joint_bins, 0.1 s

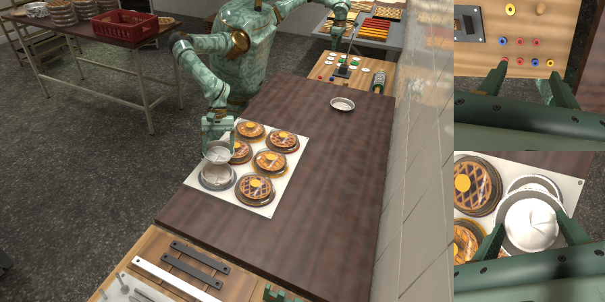R joints 61 118 -68 92 -107 64 27, 293 -751 109, 22 -37 -90, -88 -48 -1, 83. L joints 140 65 -123 113 -108 99 4, 474 333 139, 9 -1 -100, -17 -99 0, 68. Torso joints 246. Base. Camera 678 -1430 790, -35 67 -66, 89 46 0

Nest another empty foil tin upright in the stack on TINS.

128 128 128 127 128 128 127 199 128 128 128 128 128 128 128 157 128 128 128 128
